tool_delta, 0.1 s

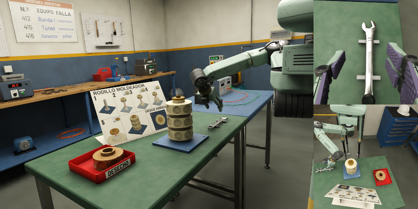R 293 298 1157, 42 73 54, 80 -2 -59, 66. Base. Camera 1213, -2 22 98, 100 8 0

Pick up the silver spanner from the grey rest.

R500506544500512502500 B500500500
